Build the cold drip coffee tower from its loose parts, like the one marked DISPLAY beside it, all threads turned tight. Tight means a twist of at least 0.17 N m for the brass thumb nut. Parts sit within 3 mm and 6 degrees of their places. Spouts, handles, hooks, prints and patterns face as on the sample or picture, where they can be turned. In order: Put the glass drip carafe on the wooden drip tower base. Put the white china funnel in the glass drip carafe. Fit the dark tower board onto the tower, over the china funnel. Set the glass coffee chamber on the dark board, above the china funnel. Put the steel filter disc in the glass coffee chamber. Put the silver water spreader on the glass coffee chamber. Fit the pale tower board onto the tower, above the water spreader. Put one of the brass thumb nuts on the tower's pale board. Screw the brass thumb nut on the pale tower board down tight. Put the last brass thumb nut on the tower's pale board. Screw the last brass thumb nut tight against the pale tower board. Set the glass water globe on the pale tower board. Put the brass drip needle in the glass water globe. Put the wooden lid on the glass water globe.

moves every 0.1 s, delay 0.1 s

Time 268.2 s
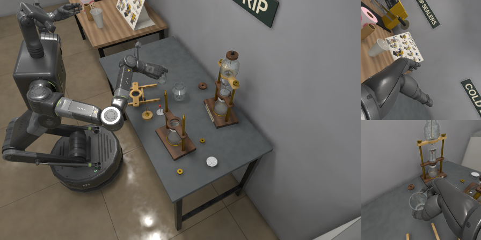C553 R472728508529571565591500460035t515510624i515577625m506545563r490543556l478541551e423717412 L338694613599488492491493401096t515512623i521394624m504394625r487393622l472396602e289774569

R484476447500510500500e489489464
R485478446500510500500e487485462
R488480446500509501500e484483461
R490481445500509501500e482486463
R493482445500510500500e480491465
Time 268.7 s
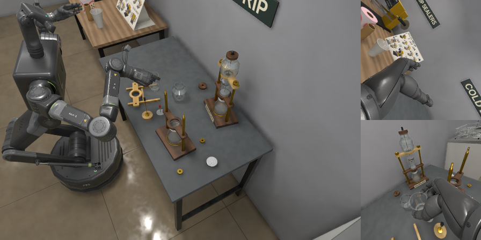C553 R465717482539570559584500445035t515510624i515577625m506545563r490543556l478541551e417711394 L338694613599488492491493401096t515512623i521394624m504394625r487393622l472396602e289774569

R495485445500510500500e477492465
R499486445500510500500e475492466
R503488444500511501500e474493468
R508491444499511501500e474495471
R513493445499512500500e475497475
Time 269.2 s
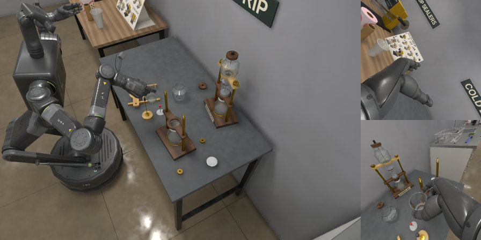C553 R464710454549570552573500431035t515510624i515577625m506545563r490543556l478541551e406707376 L338694612599488492491493401096t515512623i521394624m504394625r487393622l472396602e289774569

R520498450500513500500e481499482
R529502455500514500500e489501490
R536507466500513500500e500503500
R539510478500512500500e510504510
R538512490500511500500e517505516
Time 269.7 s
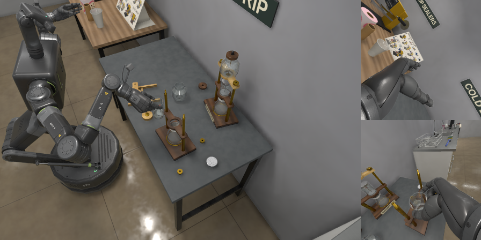C553 R475710430558571540556500417035t515510624i515577625m506545563r490543556l478541551e398706368 L338694612599488492491493401096t515512623i521394624m504394625r487393622l472396602e289774569

R535511500500509500500e520505520
R528510505500507500500e518505519
R520507507500505499500e513503514
R511504505e508502509
R505501503
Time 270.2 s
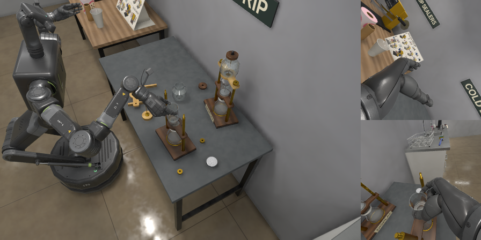C553 R491716428563571531544501410035t515510624i515577625m506545563r490543556l478541551e406709376 L338694612599488492491493401096t515512623i521394624m504394625r487393622l472396602e289774569

hold
hold
hold
hold
hold
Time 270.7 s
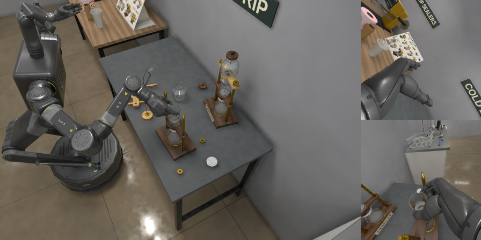C553 R493716429564571531543500410035t515510624i515577625m506545563r490543556l478541551e407709378 L338694612599488492491493401096t515512623i521394624m504394625r487393622l472396602e289774569

hold
hold
R500501501499500501500
R500504501
R500507501499500501500
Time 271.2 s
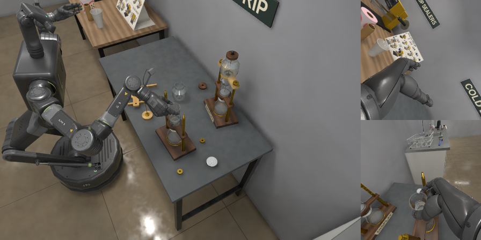C553 R493717429564571531543500410035t515510624i515577625m506545563r490543556l478541551e407709378 L338694612599488492491493401096t515512623i521394624m504394625r487393622l472396602e289774569

R499508500
R499507500
R499506500
R500503500
hold
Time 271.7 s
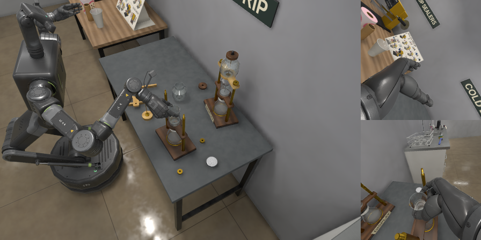C553 R493720429563572530543500410035t515510624i515577625m506545563r490543556l478541551e407711378 L338694612599488492491493401096t515512623i521394624m504394625r487393622l472396602e289774569

hold
hold
R500502500
R500505500
R499507500
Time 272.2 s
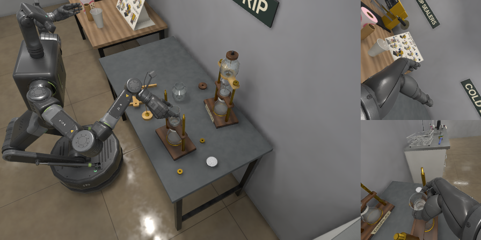C553 R493721429563572530543500410035t515510624i515577625m506545563r490543556l478541551e407711378 L338694612599488492491493401096t515512623i521394624m504394625r487393622l472396602e289774569

R499507500
R500506500
R500505500t502514499i501487498
Rt501505500i500496500
Rt500499500i500501500
